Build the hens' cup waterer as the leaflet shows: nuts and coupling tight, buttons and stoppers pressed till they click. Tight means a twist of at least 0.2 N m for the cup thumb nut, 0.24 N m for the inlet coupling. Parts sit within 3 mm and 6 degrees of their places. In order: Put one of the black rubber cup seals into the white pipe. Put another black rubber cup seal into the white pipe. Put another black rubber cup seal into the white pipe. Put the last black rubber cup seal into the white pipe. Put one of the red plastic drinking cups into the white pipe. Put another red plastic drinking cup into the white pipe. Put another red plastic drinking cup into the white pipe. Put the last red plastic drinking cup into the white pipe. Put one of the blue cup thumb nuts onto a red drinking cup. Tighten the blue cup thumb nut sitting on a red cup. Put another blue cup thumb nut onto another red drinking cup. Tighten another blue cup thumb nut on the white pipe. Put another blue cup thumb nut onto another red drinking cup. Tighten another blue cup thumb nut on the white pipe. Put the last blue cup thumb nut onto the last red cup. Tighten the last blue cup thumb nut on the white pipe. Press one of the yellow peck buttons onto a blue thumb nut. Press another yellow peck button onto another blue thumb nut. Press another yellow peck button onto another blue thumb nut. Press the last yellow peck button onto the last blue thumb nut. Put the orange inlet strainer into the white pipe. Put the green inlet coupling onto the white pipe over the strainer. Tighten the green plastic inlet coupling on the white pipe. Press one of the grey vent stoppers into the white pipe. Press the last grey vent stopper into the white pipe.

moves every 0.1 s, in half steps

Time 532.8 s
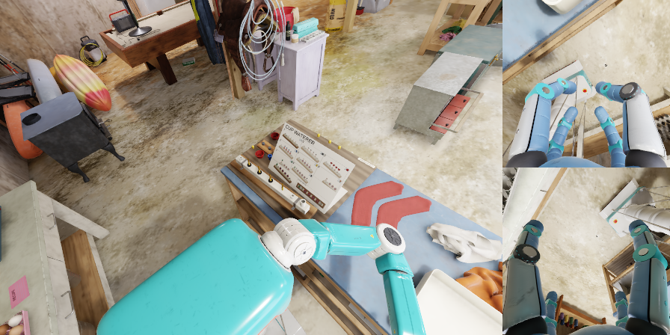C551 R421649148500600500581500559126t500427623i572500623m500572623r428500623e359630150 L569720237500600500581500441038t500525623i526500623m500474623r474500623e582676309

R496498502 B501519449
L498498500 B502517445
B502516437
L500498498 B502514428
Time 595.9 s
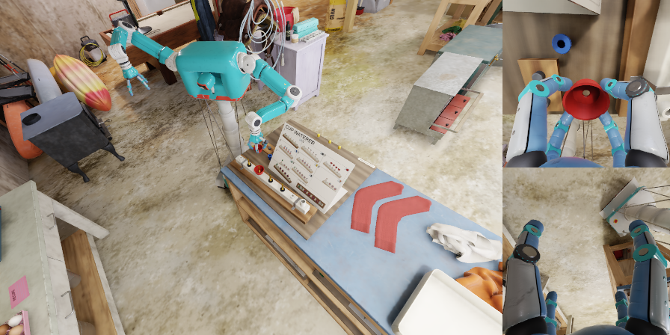C551 R305650553500600499594500467126t500427623i572500623m500572623r428500623e290595625 L481727474500600500493500400052t500532623i532500623m500467623r467500623e537677521

L478414443
L471420435
L469424431e457452438
L467438427e455440438
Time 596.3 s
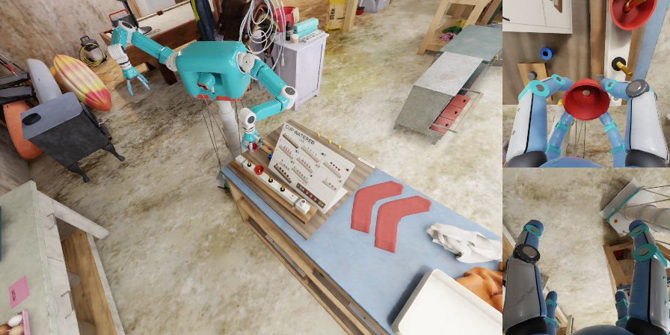C551 R305650553500600499594500467126t500427623i572500623m500572623r428500623e290595625 L475710459500600500494500400052t500532623i532500623m500467623r467500623e529669508

L465454427e448458446
L466484443
L473508465
L485510485
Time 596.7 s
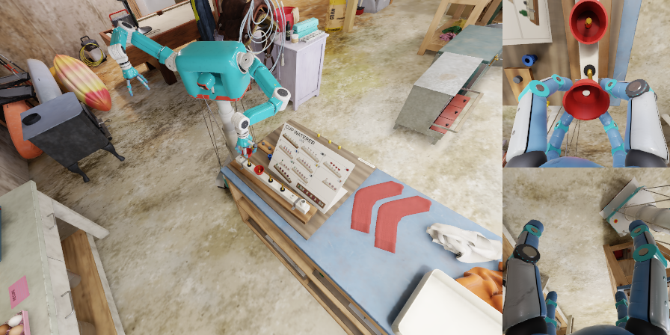C551 R304650553500600499594499467126t500427623i572500623m500572623r428500623e290595625 L468708449500600501494501400052t500532623i532500623m500467623r467500623e518664499

L496502496
hold
hold
L500510496
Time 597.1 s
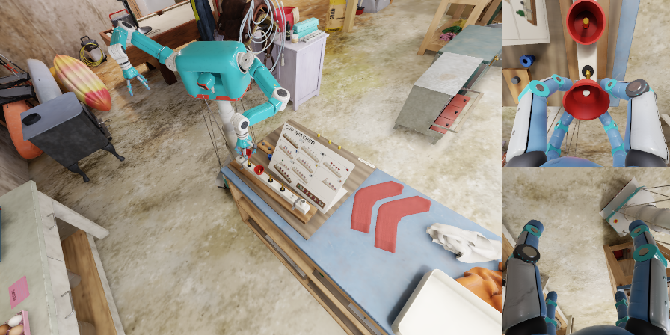C551 R304650553500600499594499467126t500427623i572500623m500572623r428500623e290595625 L468709448500600500494500400052t500532623i532500623m500467623r467500623e517664499

L502522492
L502524494
L502522498
L500522500
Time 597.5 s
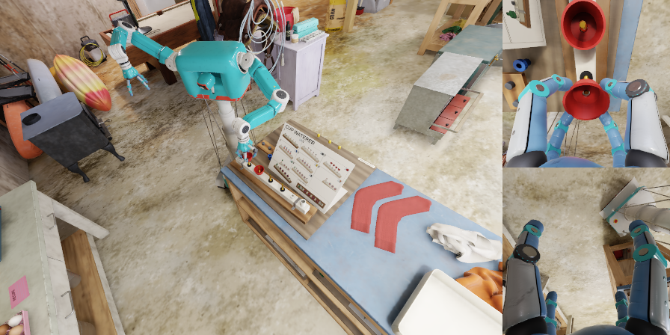C551 R304650553500600499594499467126t500427623i572500623m500572623r428500623e290595625 L468715446500600500494500400052t500532623i532500623m500467623r467500623e516666499

L500522500
L500524500
L500526500
L500526502
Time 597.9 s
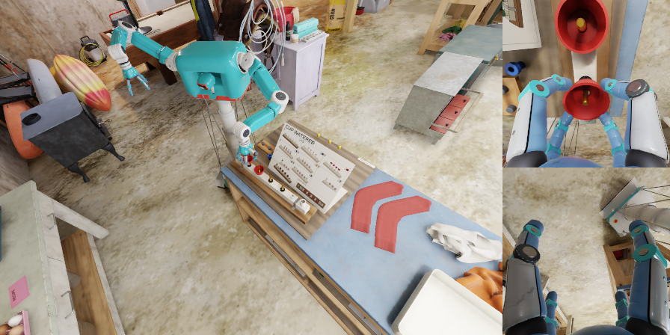C551 R304650553500600499594499467126t500427623i572500623m500572623r428500623e290595625 L468721446500600500494500400052t500532623i532500623m500467623r467500623e516669500

L500526502
L500526502
L500522502
L500512500
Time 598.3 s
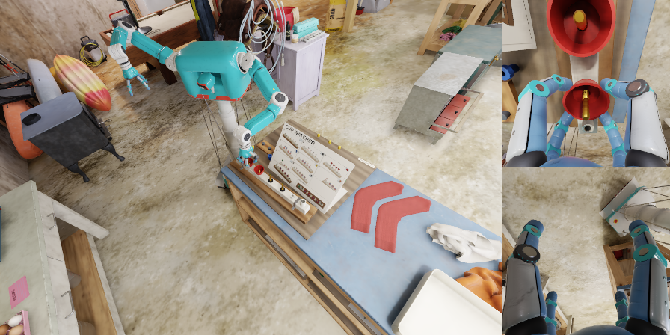C551 R304650553500600499594499467126t500427623i572500623m500572623r428500623e290595625 L468726446500600500493500400052t500532623i532500623m500467623r467500623e515671500

hold
L500498502
hold
hold
